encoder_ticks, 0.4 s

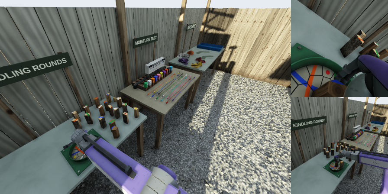R joints -3 78 56 -16 -44 25, 686 12 90, -1 -1 -100, 97 -25 0, 36, tips 15 20 122, 24 70 123, 6 72 123, -7 29 64, -17 32 56. Torso joints 699. Base. Head -52 37. Camera 10 103 893, 49 -62 -61, -78 -62 0
2015,2940,56,1869,1546,2335,36,15,20,122,24,70,123,6,72,123,-7,29,64,-17,32,56,699,0,0,2048,1460,2472

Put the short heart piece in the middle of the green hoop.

2015,2940,57,1869,1546,2334,51,15,14,122,24,79,123,6,81,123,-8,30,70,-17,31,66,699,0,0,2048,1460,2472
